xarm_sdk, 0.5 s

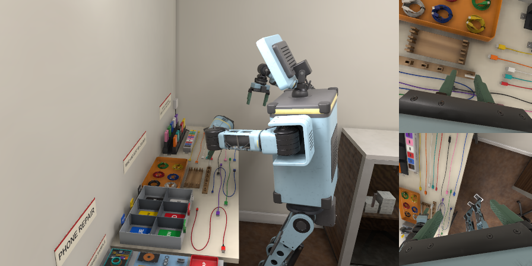R 346 -432 341, 9 15 -99, -63 -76 -17, 110. L 482 -70 101, 35 15 -92, 36 -93 -1, 42. Base. Camera -210 1465 872, 42 -84 -35, -89 -45 3
right.set_servo_cartesian([345.5, -431.8, 341.2, -170.2, 1.4, -39.6])
right.set_gripper_position(850)
left.set_servo_cartesian([481.8, -70.0, 101.2, -179.2, -22.4, 20.7])
left.set_gripper_position(322)
base.move(0.0, 0.0, 0.0)

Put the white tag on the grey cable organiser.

right.set_servo_cartesian([345.4, -431.8, 341.2, -170.1, 1.4, -39.6])
left.set_servo_cartesian([487.8, -88.6, 100.5, -179.5, -22.6, 20.6])
base.move(0.0, 0.1, 0.0)
